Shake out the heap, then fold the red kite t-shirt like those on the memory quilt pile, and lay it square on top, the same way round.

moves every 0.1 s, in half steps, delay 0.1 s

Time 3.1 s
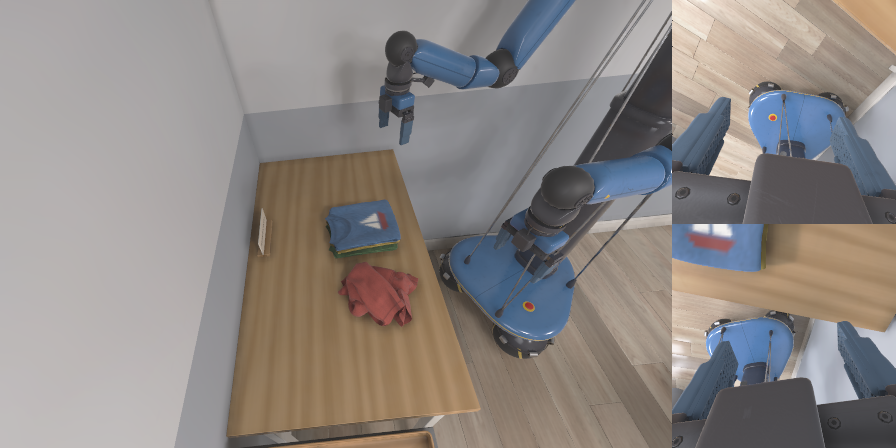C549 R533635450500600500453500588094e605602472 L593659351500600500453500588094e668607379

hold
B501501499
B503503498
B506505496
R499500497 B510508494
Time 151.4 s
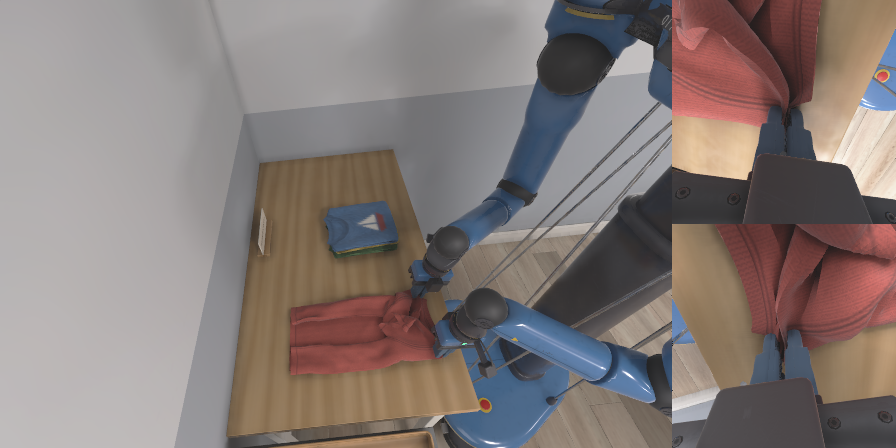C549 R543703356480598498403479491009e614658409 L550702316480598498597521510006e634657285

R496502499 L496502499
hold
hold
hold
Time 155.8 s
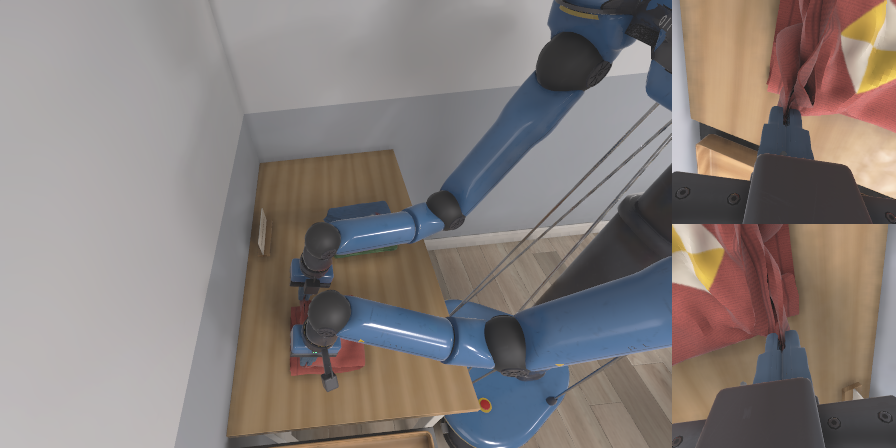C549 R466683347469595497405469490005e556643380 L470683307469595497595531509004e566644299

hold
hold
R498502500
hold
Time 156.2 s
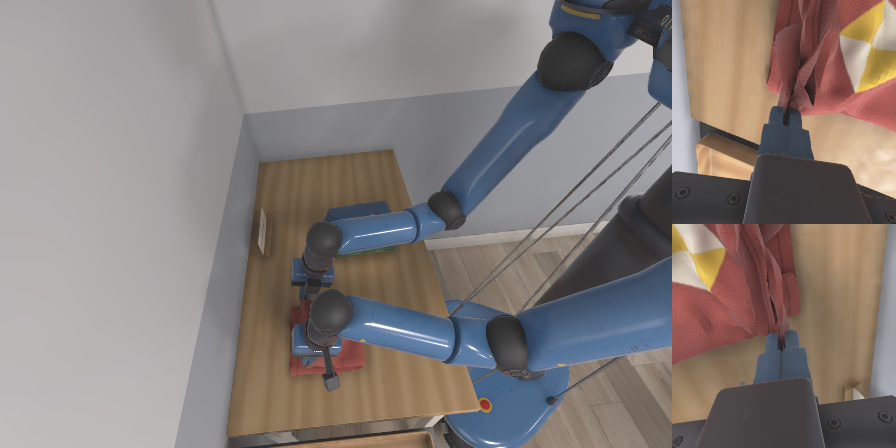C549 R466683347469595497405469490005e557643380 L470683307469595497594532509004e566644299

R500500500
hold
hold
hold
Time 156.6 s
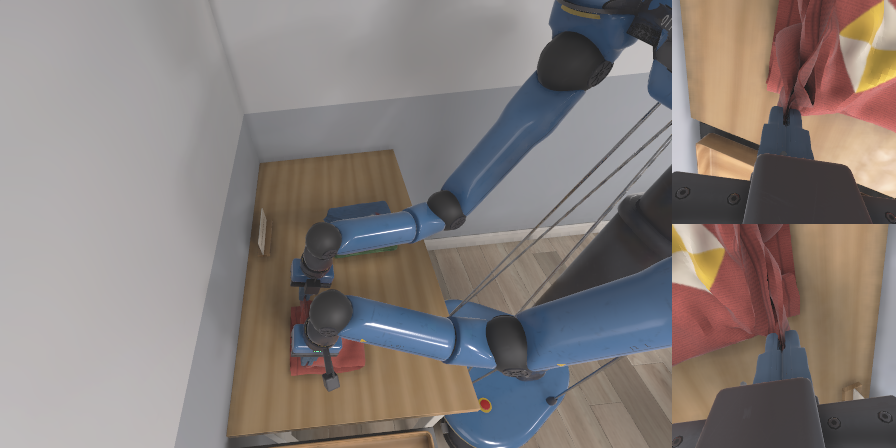C549 R466683347469595497405469490005e556643380 L470683307469595497594532509004e566644299

R486514500501500496500 L486516500501500496500
R474528498499500494500 L474530499501500492500
R472532497499500494500 L470532499501500492500
R476530498499500494500 L474530498501500492500
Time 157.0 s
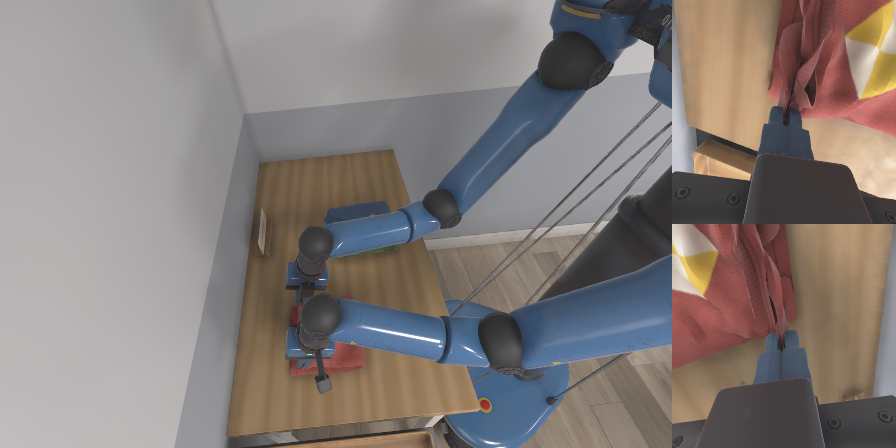C549 R463687347472596497404472490005e553640379 L467687307472596497596528509004e563641299

R482526499501500494500 L480526499501498494500
R486522500501500496500 L486522500
R488520498500500498500 L488520498500500498500
R490518498500500498500 L490520498501500496500
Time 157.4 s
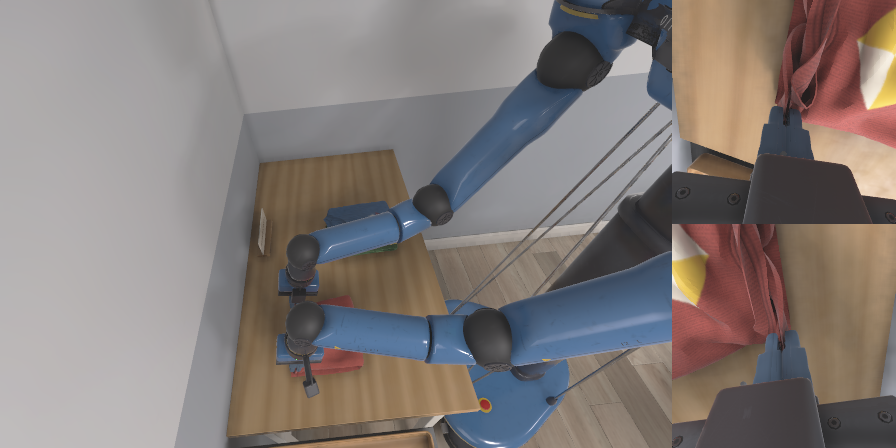C549 R459693346476597498403476490005e547635378 L463693307476597498597524510004e557637300

R492516499500500498500 L492518501
R496516501501500496500 L494514499500500498500
L498506500
R500502500
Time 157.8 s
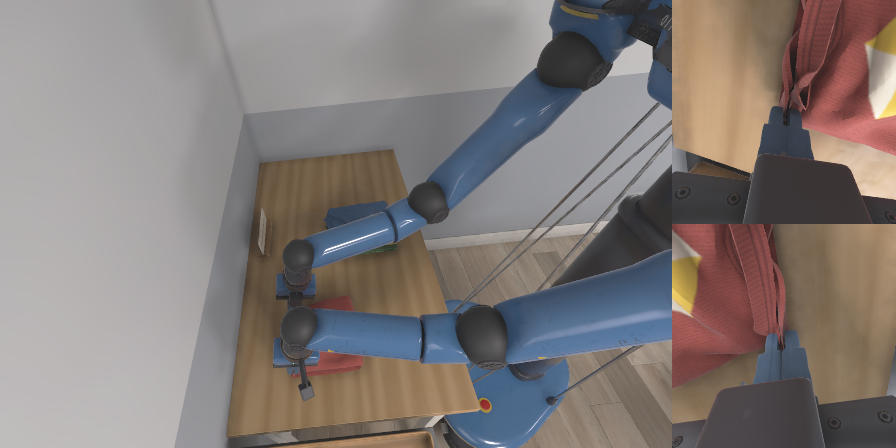C549 R457697346478598498403478490005e544632377 L461697306478597498597522510004e553634300

L502500500
hold
hold
hold
R500504500500500500510 L500504500498500500510
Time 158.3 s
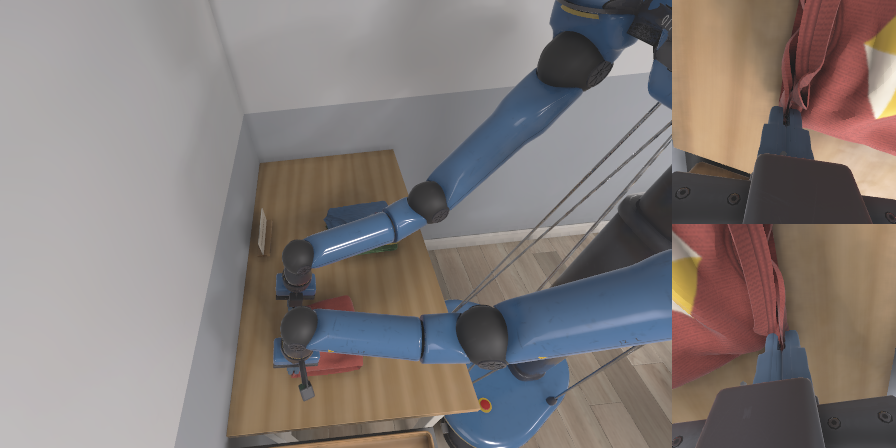C549 R457697346478598498403478490005e544632377 L461697306478597498597522510004e553633300

R500506500500500500517 L500506500498502500518
R498506500 L498504500
L498502500
R498500500500500502500 L498502500
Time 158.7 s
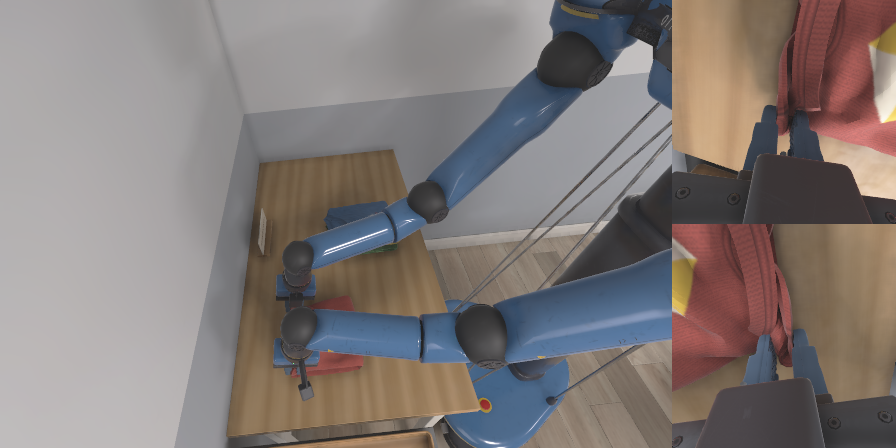C549 R457698346478598498403478490022e544632376 L461698306478597498597522509022e553633300

R498500500 L498500500
R494494501499500504500 L492492499499500504500
R488486500499500508500 L488486500499500508500
R486480500498500510500 L488480500499500508500
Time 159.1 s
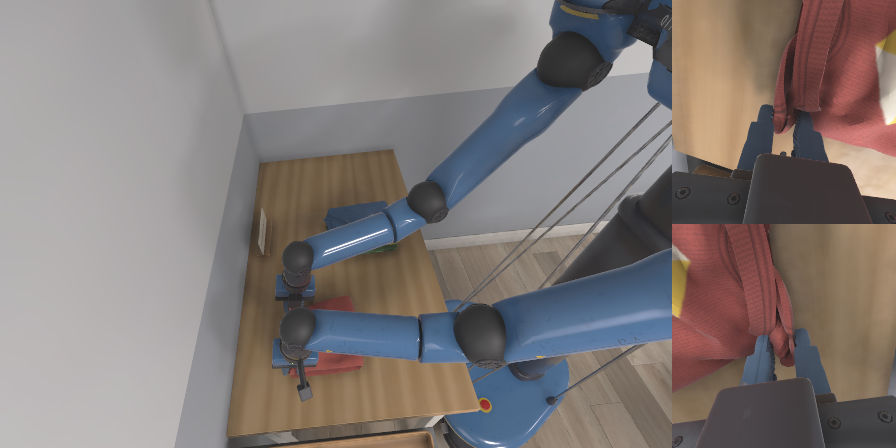C549 R456698346476597498403476490022e544632377 L460698306477597497597523509022e552633300

R488474498499500508504 L488472500501500508504
R494464499501500508500 L494466499501500508500
R500460500501500508508 L500462498499500508508
R504462501499500508500 L504462501499500508500
